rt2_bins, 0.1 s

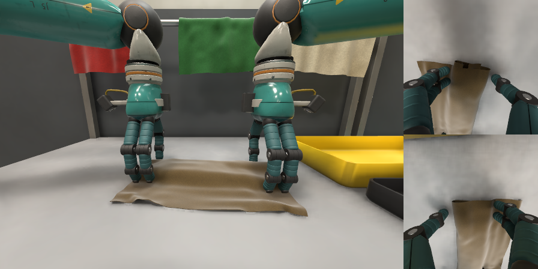R 438 -113 17, -1 1 -100, -100 0 1, 83, tips 0 -50 145, 12 50 147, -12 50 147. L 460 99 18, 0 -1 -100, 100 -1 0, 75, tips 0 47 146, 12 -46 147, -12 -46 147. Base. Head 0 13. Camera 193 0 134, 98 0 -22, 0 -100 0

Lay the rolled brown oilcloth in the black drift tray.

0 128 128 128 128 128 128 108 128 128 128 128 128 128 128 128 128 128 128 128 128 128 128 122 128 128 128 128 128 128 128 128 128 128 128 128 128 128
